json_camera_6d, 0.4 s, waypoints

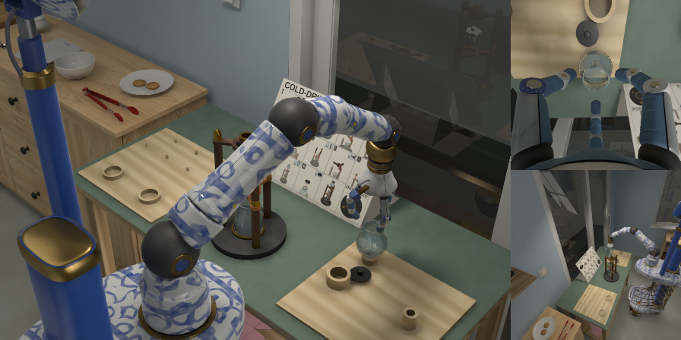R 292 116 1747, 0 82 58, -27 -56 78, 65, tips 0 -41 147, 35 20 147, -35 20 147. Base. Camera 1256, -1 -82 -57
{"arm": {"position": [0.292, 0.116, 1.747], "rotation": [-0.963, 0.157, -0.221, -0.271, -0.557, 0.785], "gripper": 0.065, "thumb": [0.000, -0.041, 0.147], "index": [0.035, 0.020, 0.147], "middle": [-0.035, 0.020, 0.147]}, "base": [0.000, 0.000, 0.000]}

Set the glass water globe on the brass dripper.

{"arm": {"position": [0.296, 0.139, 1.769], "rotation": [-0.962, 0.157, -0.221, -0.271, -0.557, 0.785], "gripper": 0.066, "thumb": [0.000, -0.039, 0.147], "index": [0.034, 0.020, 0.147], "middle": [-0.034, 0.019, 0.147]}, "base": [0.000, 0.000, 0.000]}
